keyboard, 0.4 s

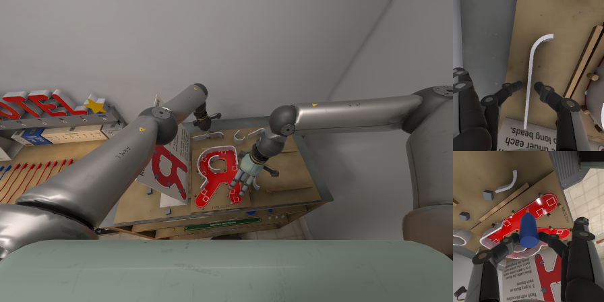R 67 570 285, -24 97 8, -39 -2 -92, 28, tips 0 -23 144, 23 84 143, 0 23 146, -23 77 145. L -106 678 592, 10 99 12, 26 9 -96, 18, tips 0 19 145, 23 -99 132, 0 -17 146, -23 -102 130. Base. Head 0 55. Camera 728, 0 82 57, 100 0 0

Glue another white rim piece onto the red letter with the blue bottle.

R> a1 f4 s1 x15 L> x4 thumb 0 -5 0 middle 0 3 0
